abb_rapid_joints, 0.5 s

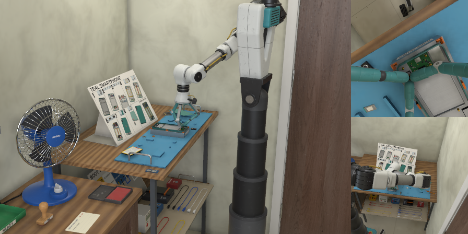R joints 55 53 -98 114 53 -68 32, 428 -226 21, 1 0 -100, 79 61 1, 4, tips 0 -8 166, 7 4 167, -7 4 167. Torso joints 547. Base. Camera -507 1681 809, 43 -84 -32, -89 -46 1
MoveAbsJ [54.7,53.4,-97.7,114.0,53.3,-67.6,31.8], vmax, fine, tool0;
g_MoveTo 3.6;
Set_thumb [0.0,-7.9,166.1];
Set_index [7.4,3.8,166.9];
Set_middle [-7.3,4.1,166.9];
Set_torso [546.9];
Set_base [0.0,0.0,0.0];

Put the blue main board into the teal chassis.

MoveAbsJ [54.7,53.5,-97.7,114.2,53.4,-67.7,31.9], vmax, fine, tool0;
g_MoveTo 9.4;
Set_thumb [0.0,-9.9,166.1];
Set_index [9.4,4.8,166.9];
Set_middle [-10.2,6.1,166.8];
Set_base [0.0,-0.1,0.0];
